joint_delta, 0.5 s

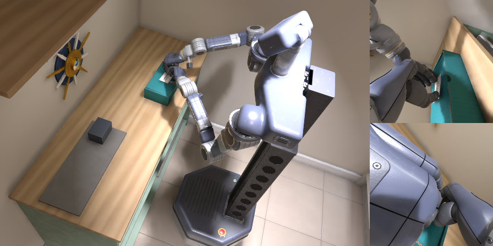R joints 75 73 -103 104 48 -46 29, 501 -292 84, 8 -5 -100, 97 22 6, 0, tips 12 42 123, 22 49 125, 4 52 125, -12 51 122, -28 53 110. L joints -51 25 5 82 11 -41 -52, 465 -236 99, 62 -23 -75, -5 94 -33, 20, tips 15 -29 124, 22 -64 125, 4 -64 126, -12 -65 122, -28 -67 109. Torso joints 583. Base. Camera 192 903 1234, 8 -62 -78, -94 -31 14

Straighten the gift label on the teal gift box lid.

R458482510492468471534500t503514495i500495497m501497498r500500500l500500500 L543430504654544407468520t500510501i499490500m500490500r500490500l500490500 B500500500
